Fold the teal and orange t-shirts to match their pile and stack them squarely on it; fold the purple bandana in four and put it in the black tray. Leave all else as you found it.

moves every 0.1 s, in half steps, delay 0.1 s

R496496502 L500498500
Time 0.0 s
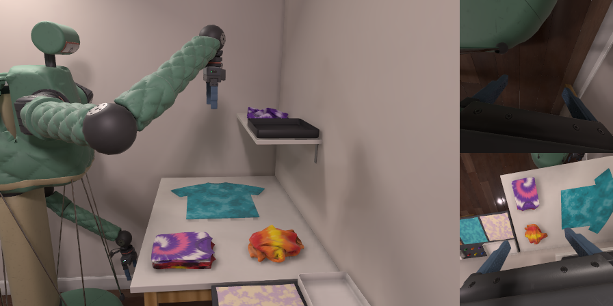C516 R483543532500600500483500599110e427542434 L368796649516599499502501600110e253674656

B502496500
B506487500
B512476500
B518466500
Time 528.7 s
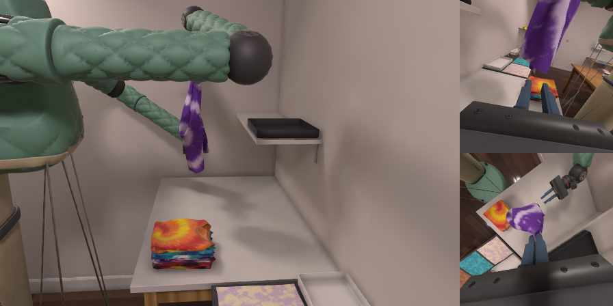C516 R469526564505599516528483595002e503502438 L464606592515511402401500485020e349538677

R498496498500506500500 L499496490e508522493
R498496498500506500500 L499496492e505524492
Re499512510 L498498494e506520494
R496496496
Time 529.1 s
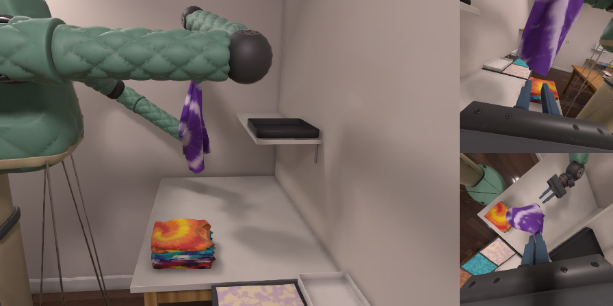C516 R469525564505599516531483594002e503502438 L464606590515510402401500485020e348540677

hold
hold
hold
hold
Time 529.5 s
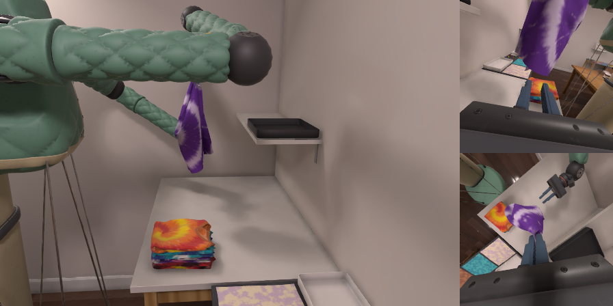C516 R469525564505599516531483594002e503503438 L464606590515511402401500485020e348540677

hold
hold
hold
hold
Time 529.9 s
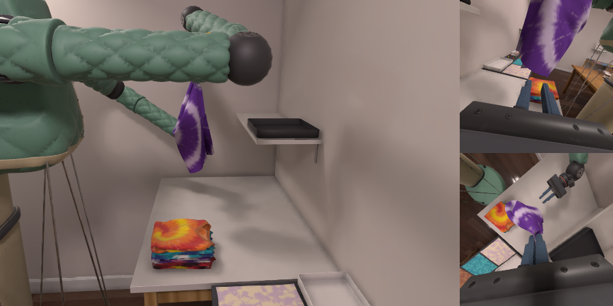C516 R469525564505599516531483594002e503503438 L464606591515511402401500485020e348540677

hold
hold
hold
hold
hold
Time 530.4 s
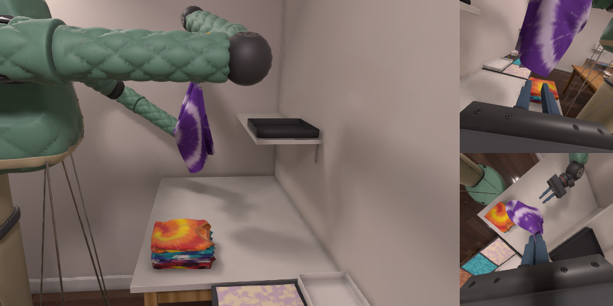C516 R469525564505599516531483594002e503503438 L464606591515511402401500485020e348540677

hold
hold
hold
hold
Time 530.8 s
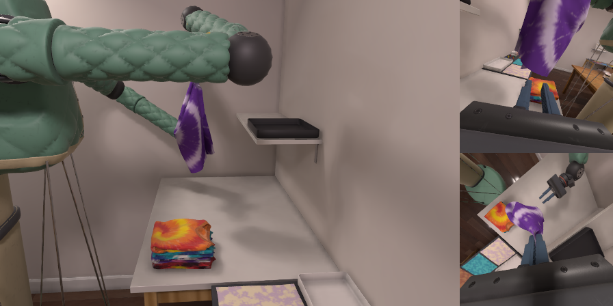C516 R469525564505599516531483594002e503503438 L464606591515511402401500485020e348540677

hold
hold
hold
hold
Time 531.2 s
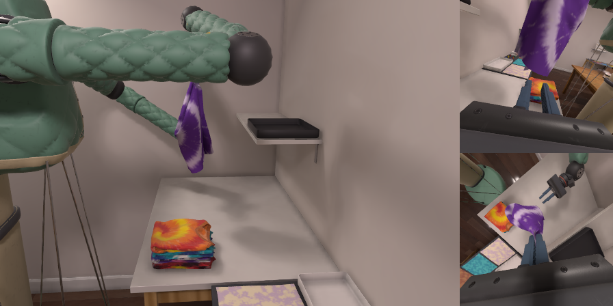C516 R469525564505599516531483594002e503503438 L464606590515511402401500485020e348540677

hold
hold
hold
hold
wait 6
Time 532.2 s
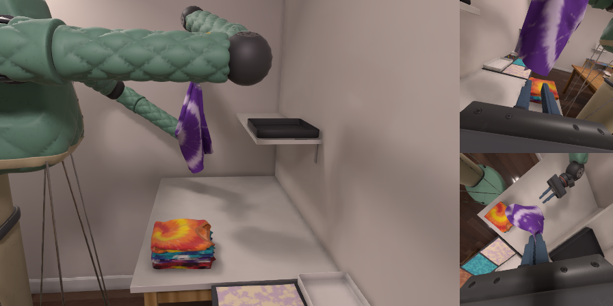C516 R469525564505599516531483594002e503503438 L464606591515511402401500485020e348540677

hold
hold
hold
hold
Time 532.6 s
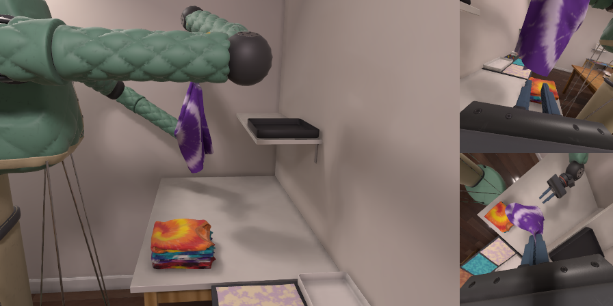C516 R469525564505599516531483594002e503503438 L464606591515511402401500485020e348540677

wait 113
L500496496498502498500
L502498496494502498500e511534489
L504498494492504501500e511544485
L504498494490504501500
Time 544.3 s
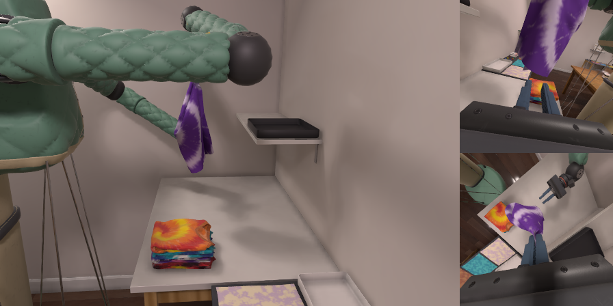C516 R469525564505599516531483594002e503503438 L465606590514508401401500486020e349544676

L507498491488506499500e519552481
R498498496 L509498491484508499500e522560476
L509498491484508501500e522566472
L509498491484508501500e520566470
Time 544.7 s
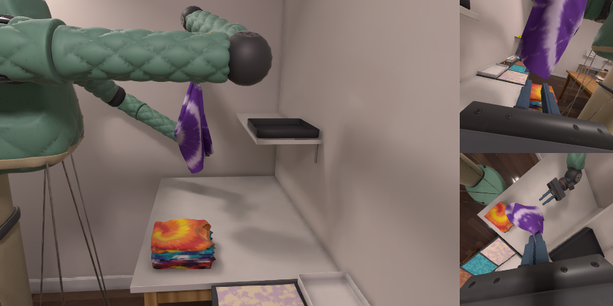C516 R469525564505599516531483594002e503503438 L467606589509498400400499491020e351554672

L509498491482508499500e520566468
L509498491482506499500e521566466
L509498491484506499500e521566464
L509500491484508499500e521566460
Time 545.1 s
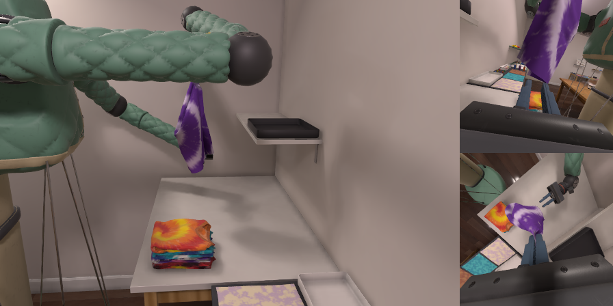C516 R469525564505599516531483594002e503503438 L469607588503485401400498497020e353566666

L509498491484508499500e523564460
L507498491484508501500e523564458
L508498493484508501500e523564456
L510498493482508499500e527560454
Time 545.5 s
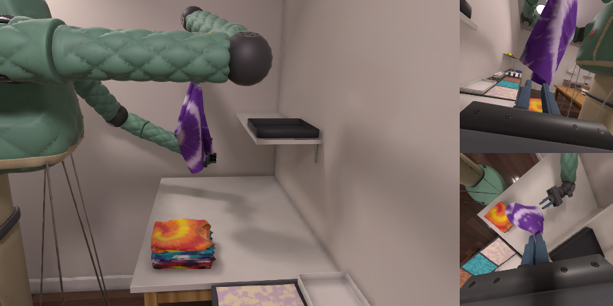C516 R469526564505599516531483594002e503502438 L471607587497473404400498503020e356578658

L510498493482508499500e528562452
L509498491484508499500e526560450
L510498493484506499500e526558448
L510498493484506499500e526556448
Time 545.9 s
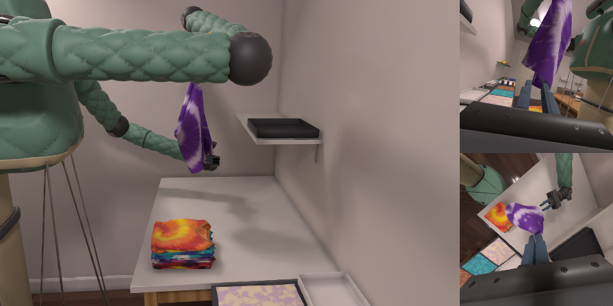C516 R469525564505599516531483594002e503502439 L474607586492461408400499509020e359589649

L508498493486506501500e526550452
L506498494488506501500e525540458
L504498496490504499500
L502498496494502500500e520522472
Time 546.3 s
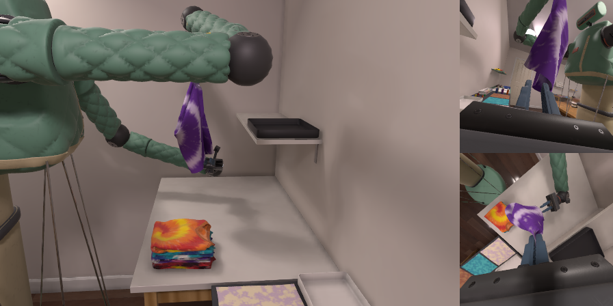C516 R469525564505599516531483594002e503502439 L476608585488452413401500514020e362597642

L500496498498502500500e517516481
Le515510489
hold
hold
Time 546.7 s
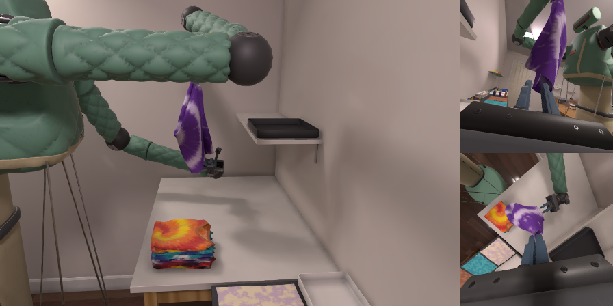C516 R469526564505599516531483594002e503503439 L476608585487450414401500515020e362598640

L496496496
L495494492e507516481
L493492490e502522474
L491490489e500520476
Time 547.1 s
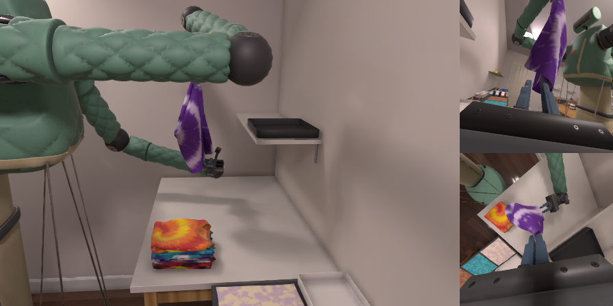C516 R469526564505599516531483594002e503502439 L476607584487450414401500515020e360601638

L491488489e500518480
L491488485e500520478
L493486483e502520476
L493486483e504518476
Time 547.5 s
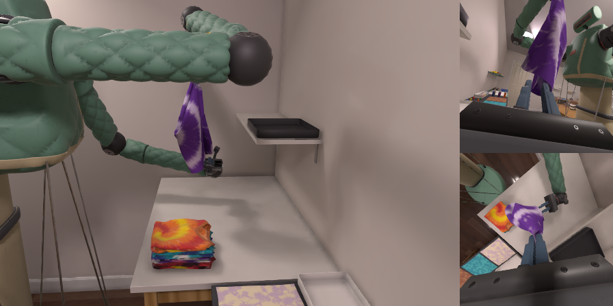C516 R469525564505599516531483594002e503502439 L474605581487450414401500515020e358604634

L493486483e504520476
L495486482e506520475
L497488484e508520475
L497490486e508518475
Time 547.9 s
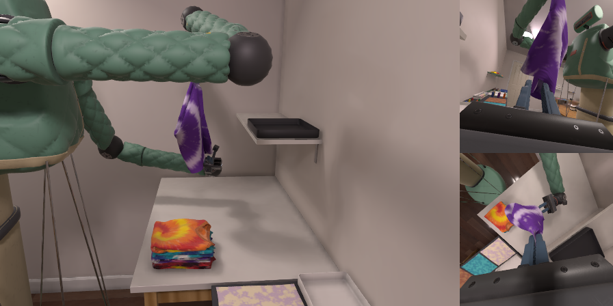C516 R469525564505599516531483594002e503502439 L474603578487450414401500515020e356608630

L497492488
L497492490
hold
hold
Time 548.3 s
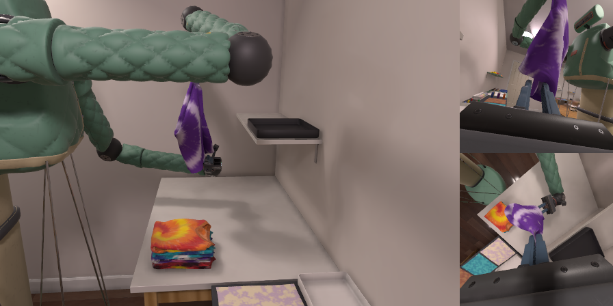C516 R469525564505599516531483594002e503502439 L473602577487450414401500515020e355609629

L500498498
hold
hold
hold
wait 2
